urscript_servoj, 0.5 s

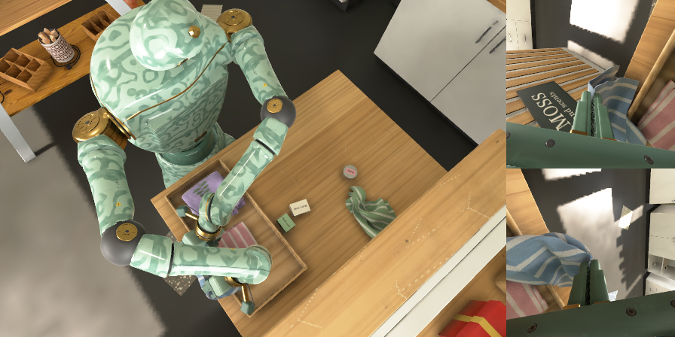R joints 122 24 -125 75 -135 135 4, 574 -313 126, -25 -63 -74, -9 -74 66, 2. L joints 112 -18 -104 68 -93 41 -107, 488 -297 127, 11 -67 -74, 10 74 -66, 2. Torso joints 181. Base. Camera 648 -203 1011, -25 24 -94, 71 71 -1
servoj([2.1277, 0.4139, -2.1797, 1.3172, -2.3628, 2.3550, 0.0750]) # right
rq_move(250) # right
servoj([1.9491, -0.3057, -1.8137, 1.1942, -1.6316, 0.7081, -1.8761]) # left
rq_move(250) # left
set_torso([0.181])
set_base([0.000, 0.000, 0.0000])

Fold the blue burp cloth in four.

servoj([2.0621, 0.2982, -2.1501, 1.2281, -2.3516, 2.3688, 0.1195]) # right
rq_move(253) # right
servoj([1.9635, -0.1702, -1.8768, 1.3728, -1.6612, 0.6226, -1.7942]) # left
rq_move(253) # left
set_torso([0.179])
set_base([0.000, 0.000, -0.0001])
